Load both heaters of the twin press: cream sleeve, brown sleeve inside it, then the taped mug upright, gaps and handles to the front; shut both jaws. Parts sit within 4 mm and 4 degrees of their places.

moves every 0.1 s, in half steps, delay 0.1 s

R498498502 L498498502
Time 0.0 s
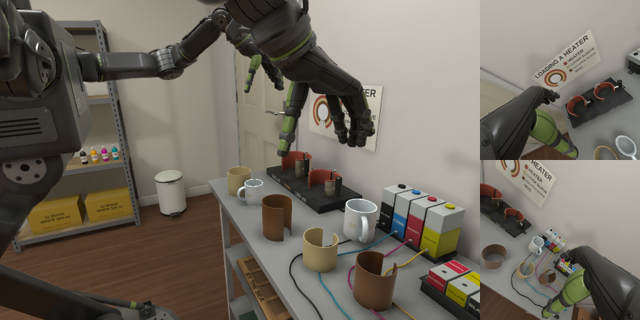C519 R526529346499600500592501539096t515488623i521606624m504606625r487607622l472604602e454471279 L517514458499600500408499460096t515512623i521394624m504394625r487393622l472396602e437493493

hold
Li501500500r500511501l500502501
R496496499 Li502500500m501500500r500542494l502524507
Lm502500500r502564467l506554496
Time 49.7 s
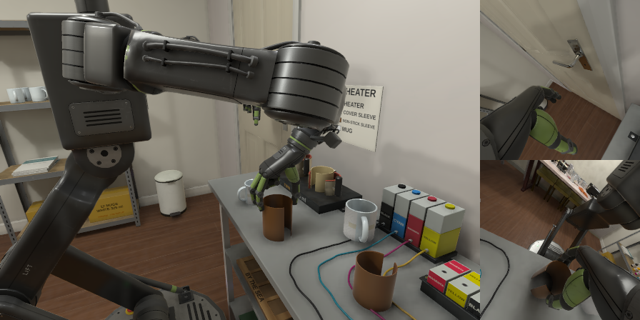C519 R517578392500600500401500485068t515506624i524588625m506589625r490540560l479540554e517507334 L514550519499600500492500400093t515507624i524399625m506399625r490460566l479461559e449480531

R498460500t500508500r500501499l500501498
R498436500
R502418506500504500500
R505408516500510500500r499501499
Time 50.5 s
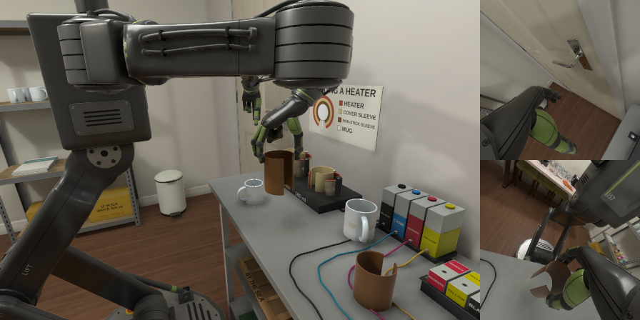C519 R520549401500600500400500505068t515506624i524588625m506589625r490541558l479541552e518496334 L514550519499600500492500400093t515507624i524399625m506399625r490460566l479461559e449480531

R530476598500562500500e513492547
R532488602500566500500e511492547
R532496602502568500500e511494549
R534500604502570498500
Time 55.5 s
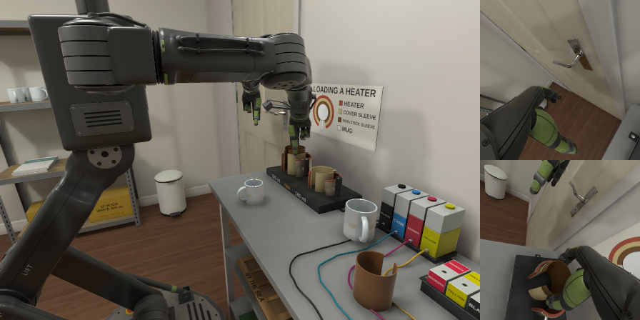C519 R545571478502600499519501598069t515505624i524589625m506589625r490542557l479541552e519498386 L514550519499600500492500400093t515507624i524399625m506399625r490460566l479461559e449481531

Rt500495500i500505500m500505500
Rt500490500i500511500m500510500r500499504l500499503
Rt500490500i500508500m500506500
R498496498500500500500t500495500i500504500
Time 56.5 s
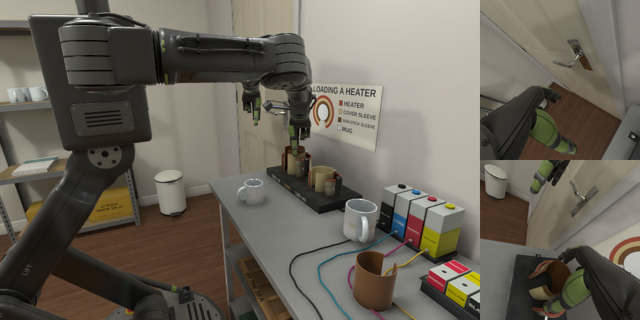C519 R545571478502600499519501598088t515495624i524598625m506598625r490541563l479538558e518498386 L514550519499600500492500400093t515507624i524399625m506399625r490460566l479461559e449481531

R498486498l500501501
R498472494t500505500i500495500m500495500r500499501
R500460474500496500500r500499501e509476477
R501458448500490500500t500502500i500499500m500499500e515470449
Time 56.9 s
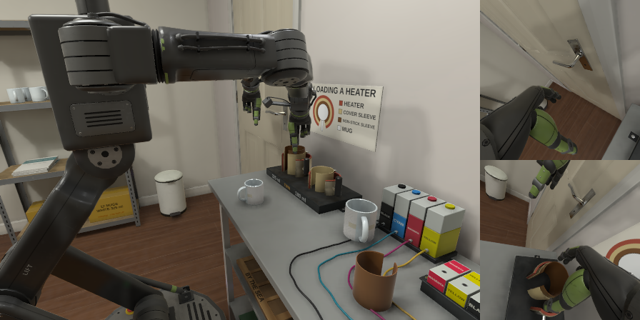C519 R545568477502600499518501598082t515498624i524595625m506596625r490540566l478539559e519497385 L514550519499600500492500400093t515507624i524399625m506399625r490460566l479461559e449481531

R503468418500482500500t500511501i499494501m500495500r500500499l501500499
R502484396500478502500t500501500i500499500m500499500r500501500l501500500
R503496386500476502500r500500501
R503498386500476502500r500500501l500500501e502514400
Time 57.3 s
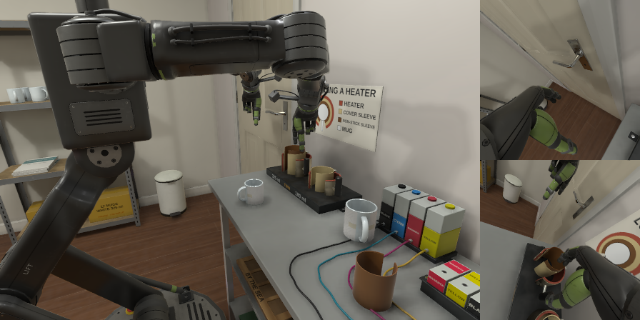C519 R546562459502600499505501600073t515504625i524591626m506592625r490540565l479539559e522493369 L514550519499600500492500400093t515507624i524399625m506399625r490460566l479461559e449480531

R503500386500474502500i500501500e494512403
R501500384500474502500e489516409
R503498384500476502500e483516413
R503500384498476500500e481518423
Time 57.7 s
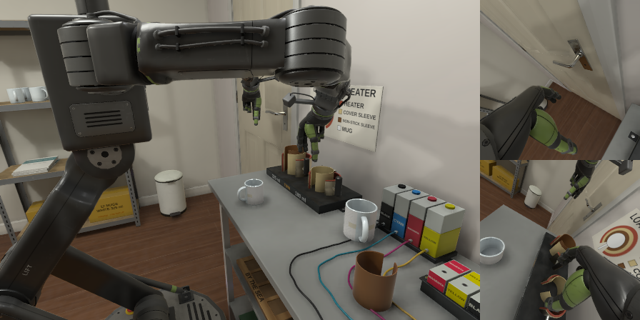C519 R547562434501600500486500599077t515501624i524593625m506593625r490540566l479539560e521495347 L514550519499600500492500400093t515507624i524399625m506399625r490460566l479461559e449481531

R503500386498474500500e478512431
R503500386500474502500e474508432
R503498386500476502500e474506438
R503498386498476502500e473504446
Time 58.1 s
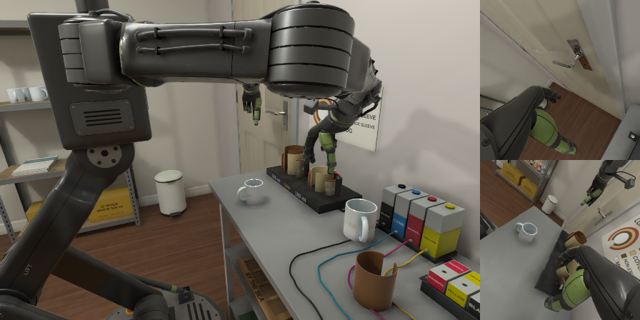C519 R548562409501600500468500595077t515501624i524593625m506593625r490540566l479539560e516498329 L514550519499600500492500400093t515507624i524399625m506399625r490460566l479461559e449480531

R505498388498474502500e473504454
R505500388498474500500e474502458
R503500388498476500500e474498460
R503498388498476502500e476498467
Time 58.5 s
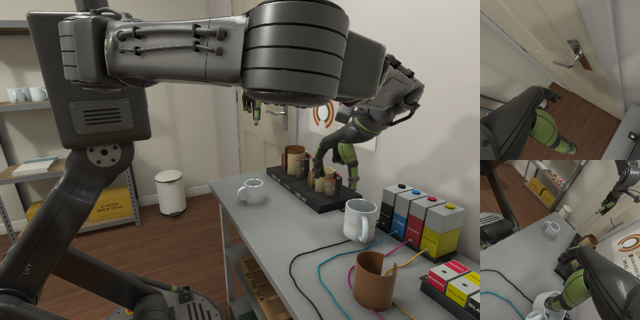C519 R549563384501600500450501587077t515501624i524593625m506593625r490540566l479539560e510498318 L514550519499600500492500400093t515507624i524399625m506399625r490460566l479461559e449480531

R505496388500476502500e481498475
R503500388500476500500e485500479
R503502390498476500500e487496483
R504508394498476500500
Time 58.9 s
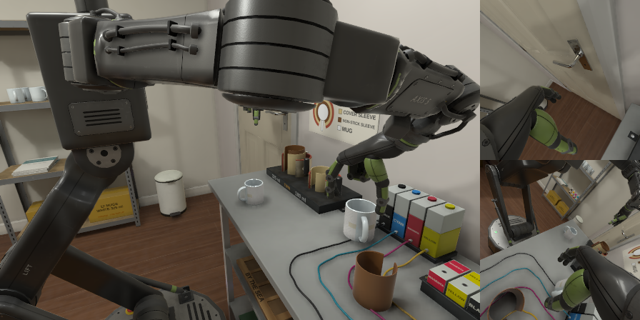C519 R550562362500600500437500578077t515501624i524593625m506593625r490540566l479539560e505498311 L514549519499600500492500400093t515507624i524399625m506399625r490460566l479461559e449480531

R503522412498480500500
R502534436498484500500
R498536464
R499528486498496500500
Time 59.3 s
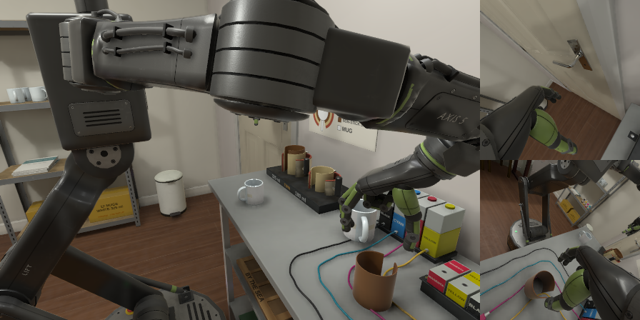C519 R551568341500600500426500567077t515501624i524593625m506593625r490540566l479539560e503500309 L514549519499600501492500400093t515507624i524399625m506399625r490460566l479461559e449480531

R498514498
hold
R498498502
hold
R498500502
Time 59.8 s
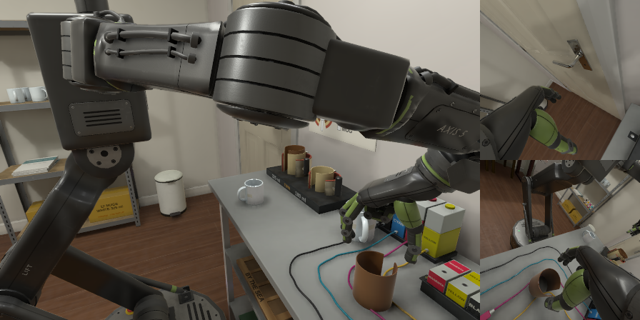C519 R551571340500600499425500566077t515501624i524593625m506593625r490540566l479539560e504501310 L514550519499600501492500400093t515507624i524399625m506399625r490460566l479461559e449480531

R498508502500498500500
R500518502500494500500
R500530502500492498500
R500538502500494498500t500504500i500496500m500496500
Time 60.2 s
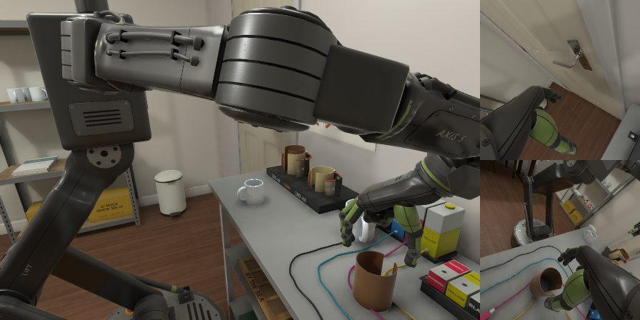C519 R551574340500600499424500565077t515501624i524593625m506593625r490540566l479539560e505502311 L514549519499600501492500400093t515507624i524399625m506399625r490460566l479461559e449480531

R500534500500496500500t500505500i500498500m500498500r500500499l500500499
R500524502t500503500i500497500m500497500r500500499l500500499
R498512502t500504500i500498500m500498500
Rt499500500r500500501l500500501
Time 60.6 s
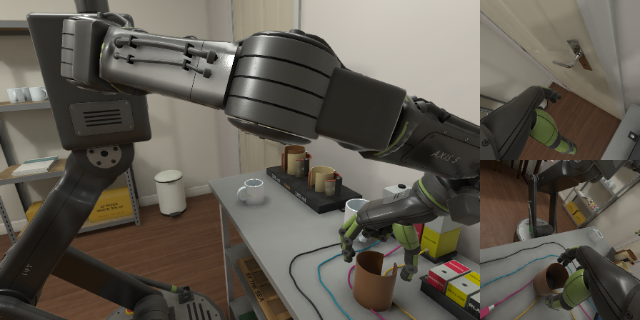C519 R552582341500600500422500562071t515505624i524590625m506590625r490540566l479539559e506506314 L514550519499600501492500400093t515507624i524399625m506399625r490460566l479461559e449480531

Rr500500501
Rt500505500i500495500m500495500
Rt500505500
Ri500495500m500495500
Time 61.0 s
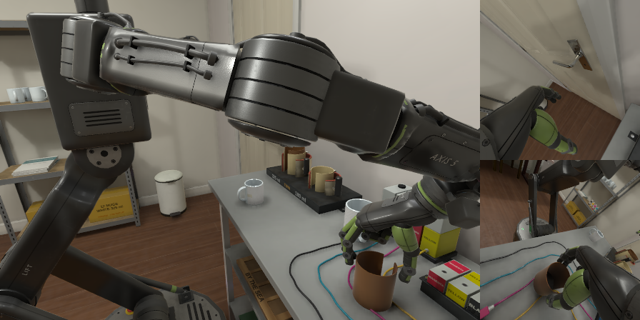C519 R551582341500600500422500562064t515508624i524586625m506586625r490540566l478539560e506506314 L514549519499600501492500400093t515507624i524399625m506399625r490460566l479461559e449480531

Rt500504500i500495500m500495500
Rt500499500i499500500m500495500
Rt500499500i499500500m500499500
Rt500505500i500498500m500499500r500500499l501500499
Rt500510500i500496500m500498500r500500497l501500497
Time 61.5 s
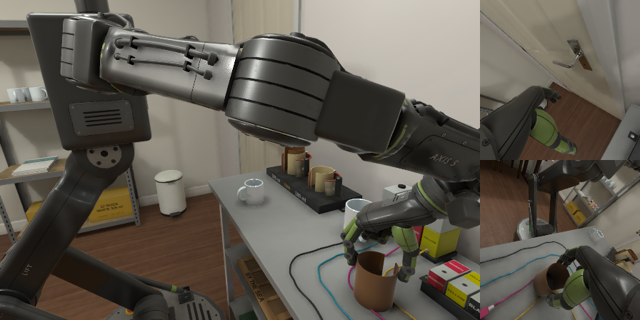C519 R551582341500600500422500562060t515508624i523584625m506582626r490540566l478539560e506506314 L514550519499600501492500400093t515507624i524399625m506399625r490460566l479461559e449480531

Rm500498499
Ri500496500m500496499r500500497
Rr500500497l500500497
Rr500500497
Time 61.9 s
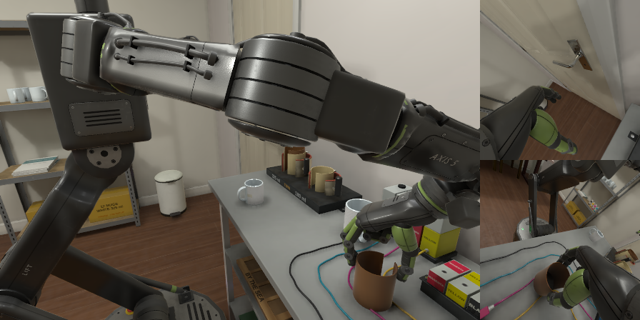C519 R551582341500600500422500562057t515510625i524583626m506582625r490540563l479539557e506506314 L514550519499600501492500400093t515507624i524399625m506399625r490460566l479461559e449480531

Rr500500497
Rr500500497l500501498
hold
R498496502
R498496504t501507500r500501499l500501499
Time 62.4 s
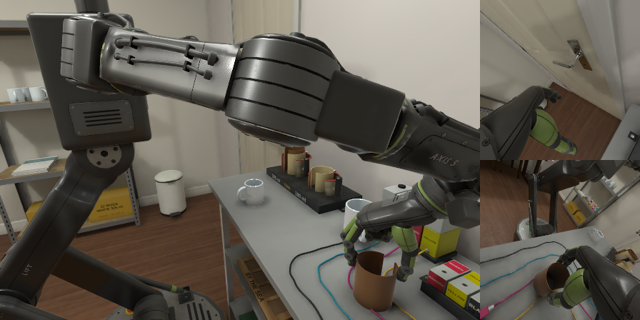C519 R551582341500600500422500562057t515510625i524583626m506582625r490540559l479540553e506506314 L514550519499600501492500400093t515507624i524399625m506399625r490460566l479461559e449480531

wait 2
Ri499496500r499501499l500500499
hold
Rt500504500i500498500m500498500r500501500
Rt500501500i501500500m500501500r501499501l500500501
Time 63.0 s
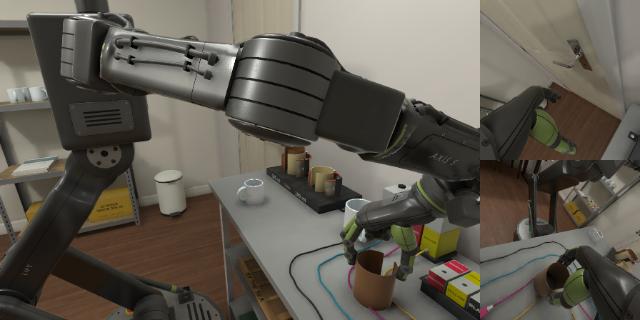C519 R551582341500600500422500562057t515510625i523583626m506582625r490541557l478541552e506506314 L514550519499600501492500400093t515507624i524399625m506399625r490460566l479461559e449480531

Rt500498500i500502500m500502500
Rt500496500i500504500m500504500
Rt500491500i500509500m500510500r500500502l500500501
Rr499500503l500500502
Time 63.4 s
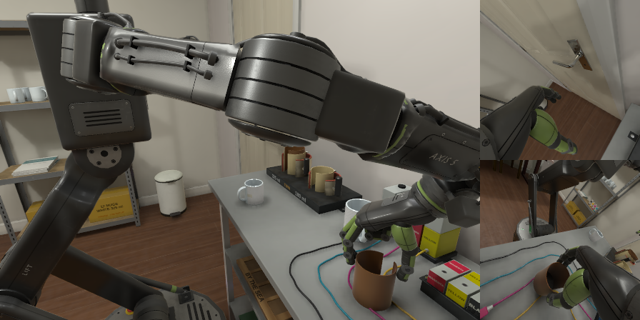C519 R551582341500600500422500562062t515508625i524585626m506584625r491540559l478541553e506506314 L514550519499600501492500400093t515507624i524399625m506399625r490460566l479461559e449480531

Rm500506500r499500504l501498503
Rr500500504l501498503
Rr500500504l500500503
Rr500500502l500500503
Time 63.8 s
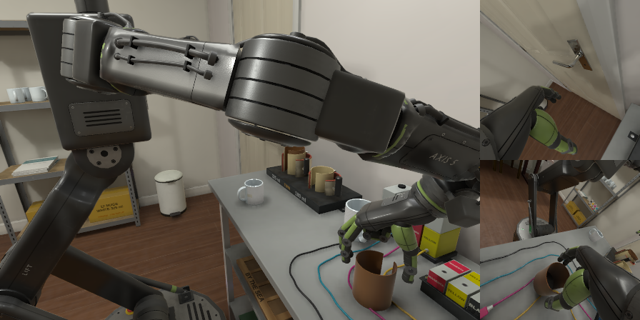C519 R551582341500600500422500562078t515500625i524593626m506593625r490540563l479539556e506506314 L514550519499600501492500400093t515507624i524399625m506399625r490460566l479461559e449480531

Rr500500502l500500502
hold
Rr500500501l501500501
R496494502
R494490502
R494486500t500503500i500496500m500496500
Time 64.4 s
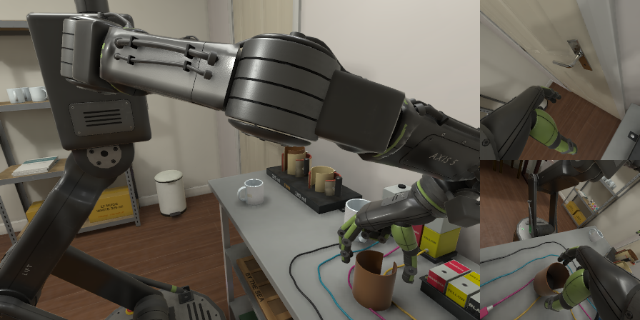C519 R551582341500600500422500562078t515500625i524593626m506593625r490540566l479539559e506506314 L514550519499600501492500400093t515507624i524399625m506399625r490460566l479461559e449480531

R496486500
R496488500t500503500
Rt500500499i499500500m500499500
Rt500505500i499498500m500497500r500500499l500500499
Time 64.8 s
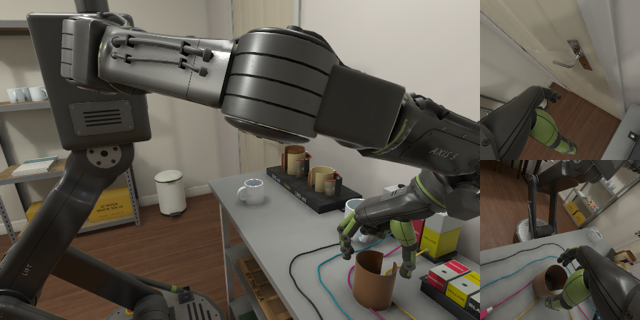C519 R551580341500600500422500562071t515503625i524589626m506589625r490540566l479539559e505505313 L514549519499600501492500400093t515507624i524399625m506399625r490460566l479461559e449480531

R498498502t500501500i500499500m500499500r499500500l500499500
Rt500506501i500496500m500496500r500500498l500500499
Rt500504500i500496500m500495500r500500501l500500501
Ri500496500
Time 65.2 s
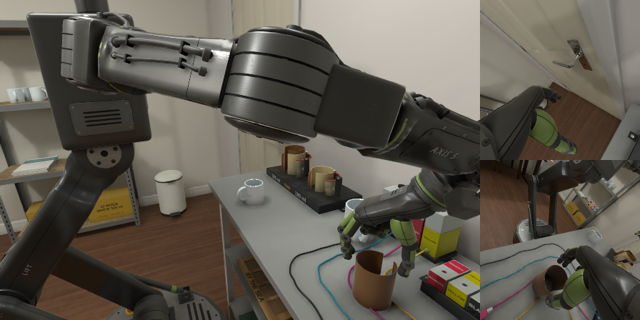C519 R551580341500600500422500562067t515506625i524588626m506587626r490540565l479539559e505505313 L514550519499600501492500400093t515507624i524399625m506399625r490460566l479461559e449480531

Ri500496500m500495500r500500501
Rt500503500i500496500m500499500
Rt500499500i500496500
Rt499500500i501500500m500499500
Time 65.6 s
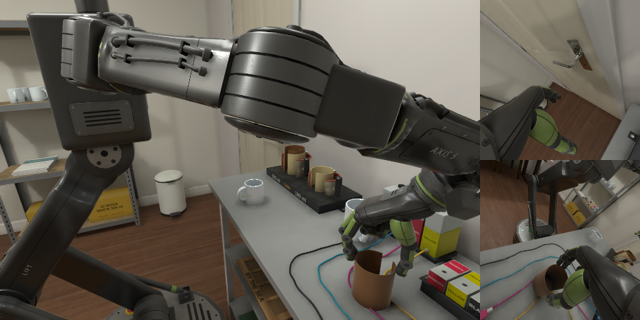C519 R551580341500600500422500562059t515508625i523583626m506583626r490540566l479539560e505505313 L514550519499600501492500400093t515507624i524399625m506399625r490460566l479461559e449480531

Rt500505500i500499500m500497500r500500499l500500499
Rt500509500i500498500m500496499r500500497l500500497
Rt501508500i499497500l501500497
Ri500496500m500496499r500500497
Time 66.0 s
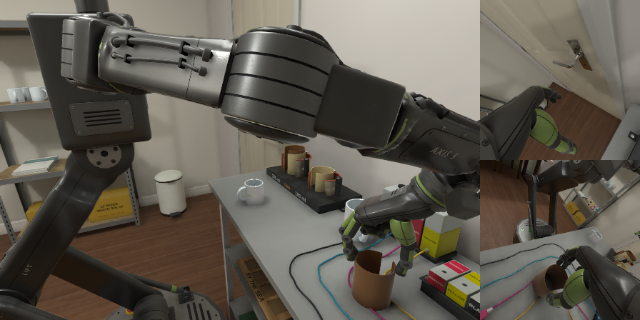C519 R551580341500600500422500562058t515509625i524582626m506582626r490540565l479539559e505505313 L514550519499600501492500400093t515507624i524399625m506399625r490460566l479461559e449480531

Rr500500497l501501498
Rl500500498
Rr500500497l500500498
R498496500r500500497l500500498
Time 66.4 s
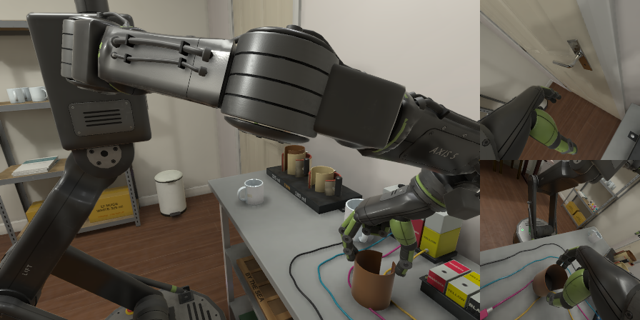C519 R551580341500600500422500562058t515509625i524582626m506582625r490540561l479540556e505505313 L514550519499600501492500400093t515507624i524399625m506399625r490460566l479461559e449480531

R498486500
R498470502e500484496
R498446504500502500500r500501499l500501499e495474490
R498426508502506500500e493470486
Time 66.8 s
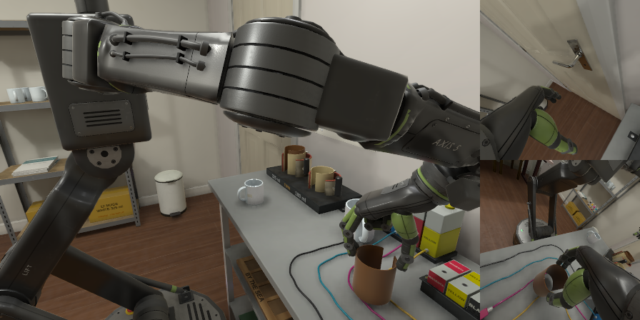C519 R551576341500600500422500562058t515509625i524582626m506582625r490540559l479540553e505503312 L514550519499600501492500400093t515507624i524399625m506399625r490460566l479461559e449480531

R499412518502516500500
R498408532500528500500r499501499l500501499
R501418550500546500500
R504434566500562500500
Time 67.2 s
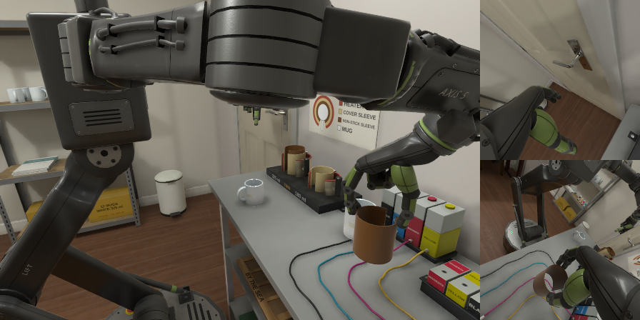C519 R551557346500600500433500574058t515509625i524582626m506582625r490541558l478541552e502497308 L514549519499600501492500400093t515507624i524399625m506399625r490460566l479461559e449480531

R503456576500572502500
R503476580500574502500e479490479
R505490580500576500500e483490483
R505496580500576500500e489492489
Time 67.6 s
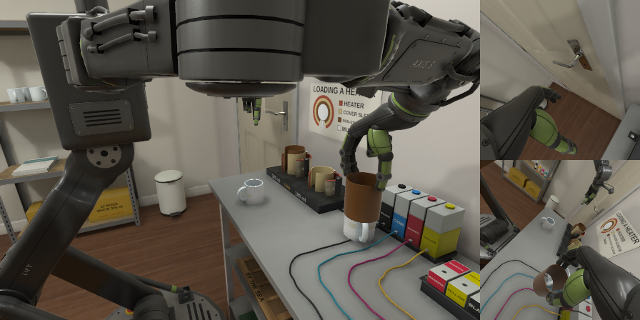C519 R553549363500600499480501598058t515509625i524582626m506582625r490541557l478542552e498494303 L514550519499600501492500400093t515507624i524399625m506399625r490460566l479461559e449480531

R503498578502574500500e496494498
R503500578502572498500e504492504
R504500574500568498500e513488513
R504498568500562500500
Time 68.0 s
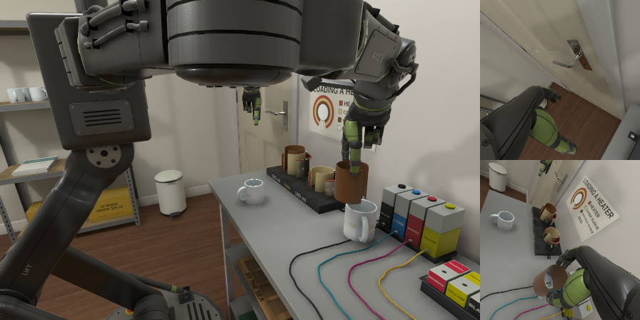C519 R554549378499600499529501596058t515509625i524582626m506582625r490541557l478542552e496492302 L514550519499600501492500400093t515507624i524399625m506399625r490460566l479461559e449480531

R504498566500560500500
R504498564500560500500
R502498564500562500500
R504498570502568500500
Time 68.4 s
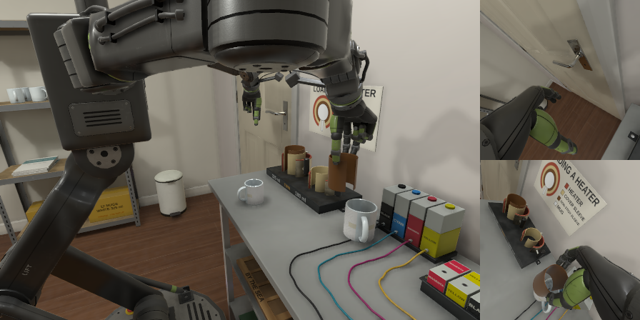C519 R555550394499600499572502569058t515509625i524582626m506582625r490541557l478542552e503489308 L514550519499600501492500400093t515507624i524399625m506399625r490460566l479461559e449480531

R505498576502572500500
R505496580500576500500
R505496580500576500500
R505498580500576500500
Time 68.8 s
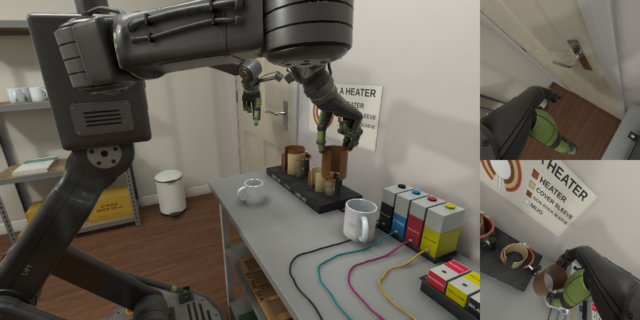C519 R556550408498600500596502529058t515509625i524582626m506582625r490541557l478542552e515489327 L514550519499600501492500400093t515507624i524399625m506399625r490460566l479461559e449480531

R505500578500576500500
R505500578500576500500
R505506576500574500500e505510645
R504514568500566500500
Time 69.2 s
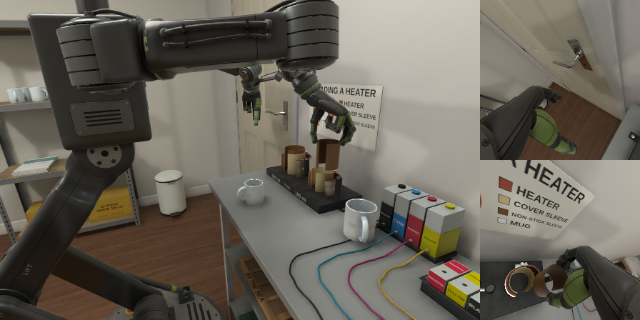C519 R558550428498600501594502466058t515509625i524582626m506582625r490541557l478542552e523491357 L514550519499600500492500400093t515507624i524399625m506399625r490460566l479461559e449480531

R503522556500556500500
R500524536500536498500
R499520514500516498500
R500510500
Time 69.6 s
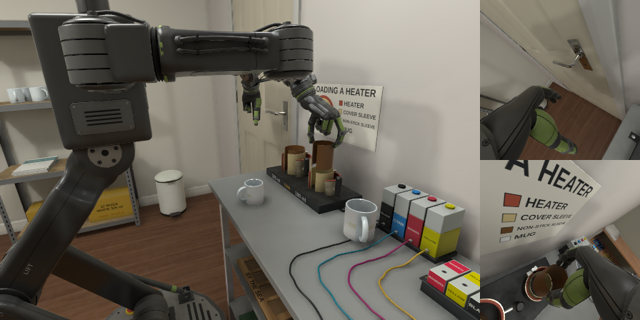C519 R559555439499600501576502435058t515509625i524582626m506582625r490541557l478542552e520495380 L514550519499600500492500400093t515507624i524399625m506399625r490460566l479461559e449480531

R500502498
hold
hold
hold
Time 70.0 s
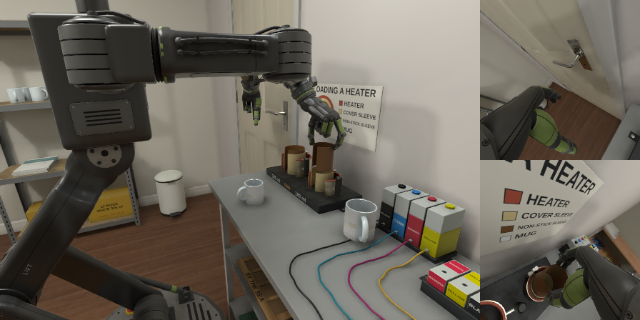C519 R559556440499600501576502435058t515509625i524582626m506582625r490541557l478542552e520496382 L514550519499600500492500400093t515507624i524399625m506399625r490460566l479461559e449480531

hold
R500498494
hold
hold
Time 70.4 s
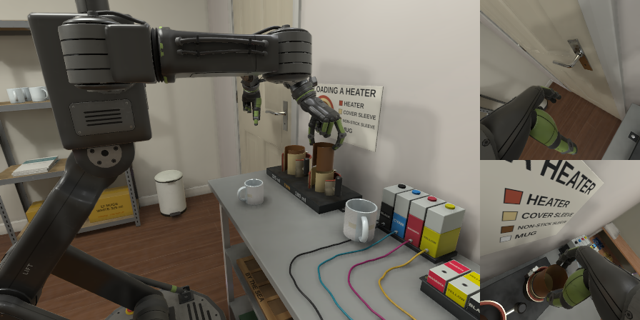C519 R559556439499600501576502435058t515509625i524582626m506582625r490541557l478542552e520496382 L514550519499600500492500400093t515507624i524399625m506399625r490460566l479461559e449480531

hold
R498496496
R496492496500498498500
R496492496500494496500
R496496496500492496500
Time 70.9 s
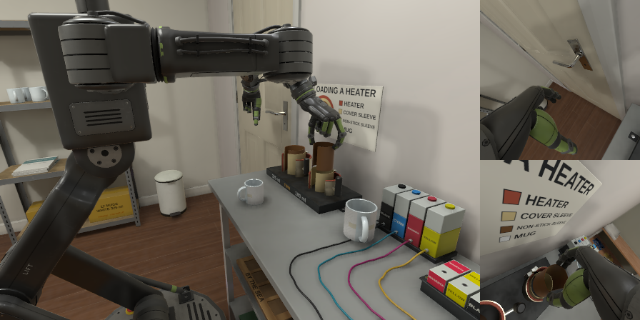C519 R559555439500600501577501436058t515509625i524582626m506582625r490541557l478542552e520496381 L514550519499600500492500400093t515507624i524399625m506399625r490460566l479461559e449480531

hold
hold
hold
R498502500502498500500
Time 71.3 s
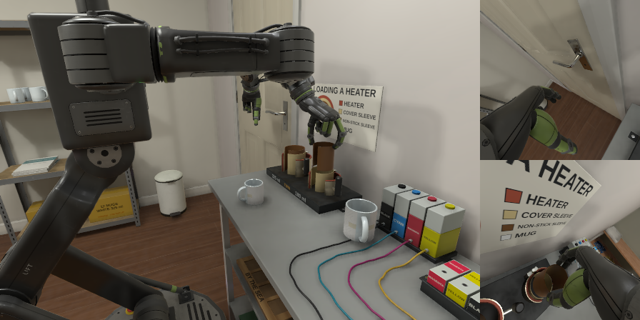C519 R559556439501600501578500438058t515509625i524582626m506582625r490541557l478542552e520495380 L514550519499600500492500400093t515507624i524399625m506399625r490460566l479461559e449480531

R500506500502496500500
R500512498
R498514498500498498500
R498514498
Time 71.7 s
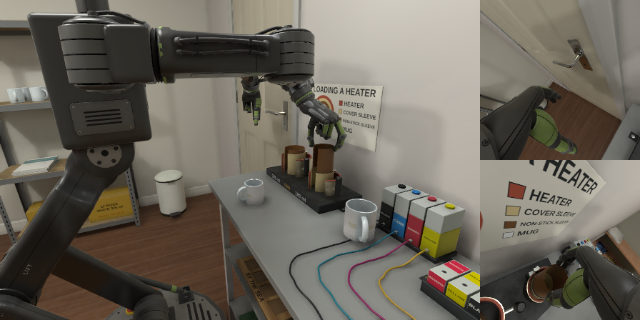C519 R559558439501600502580500440058t515509625i524582626m506582625r490541557l478542552e520496379 L514550519499600500492500400093t515507624i524399625m506399625r490460566l479461559e449480531

R498510498t499507499r500501500
R498504498
R498500498
hold
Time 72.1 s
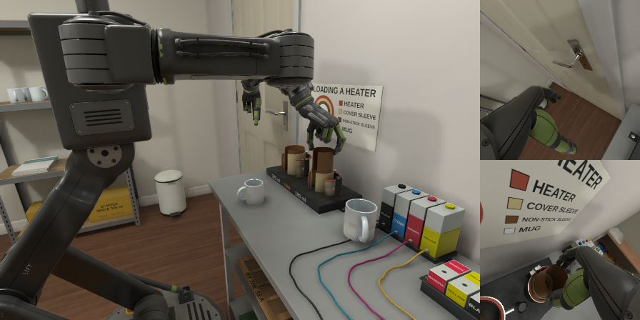C519 R559560439502600502580500440058t515509624i524582626m506582625r490542557l478542552e520498379 L514550519499600500492500400093t515507624i524399625m506399625r490460566l479461559e449480531

hold
R498506498
R500516498
R500530498500500502500
R500538498t501507500i499497499e495518510
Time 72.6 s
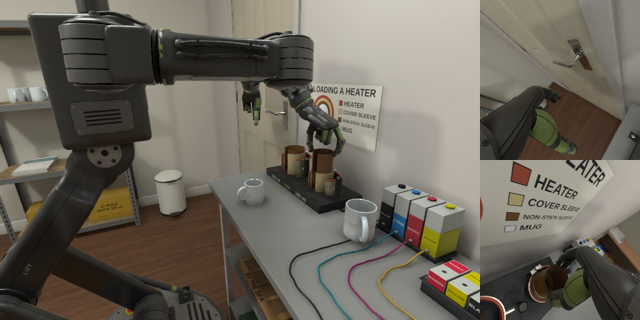C519 R559561439502600502580500440058t514509624i524582626m506582625r490542557l478542552e520499380 L514550519499600500492500400093t515507624i524399625m506399625r490460566l479461559e449480531

R498540498498500500500e495516516
R498538498
R496528498
R498514498
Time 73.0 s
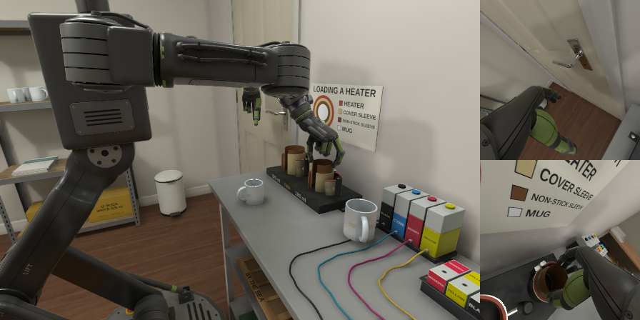C519 R559571439501600500580500440058t515509624i524582625m506582625r490542558l478542552e519503382 L514550519499600500492500400093t515507624i524399625m506399625r490460566l479461559e449480531

hold
hold
hold
R498500498t500504500i500498500m500498500
